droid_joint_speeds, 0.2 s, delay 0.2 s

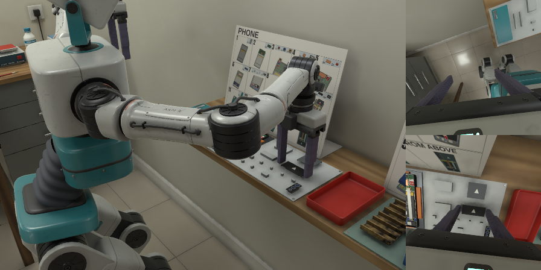R joints 98 59 -93 91 -86 94 -158, 489 -357 19, 0 0 -100, 17 -99 0, 79. L joints 150 69 -97 127 -41 114 -113, 235 281 218, 0 0 -100, 0 -100 0, 128. Torso joints 211. Base. Camera -87 -1009 569, 38 79 -47, 89 -45 -4

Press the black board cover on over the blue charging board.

[0.06, -0.01, 0.03, -0.01, 0.03, 0.08, 0.00, 0.47, 0.00, 0.00, 0.00, 0.00, 0.00, 0.00, 0.00, 0.00, 0.000, 0.000, 0.000, 0.00]
